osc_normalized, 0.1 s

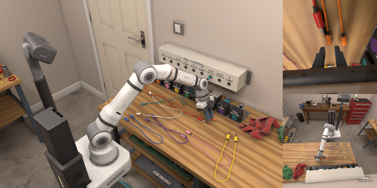R 625 -309 42, -3 -37 -93, 100 -5 0, 22. Base. Camera -434 -910 1110, 54 60 -59, 69 -71 -9

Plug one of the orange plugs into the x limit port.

[-0.001, -0.010, -0.032, 0.000, 0.000, 0.000, 0.59, 0.000, 0.000, 0.000]
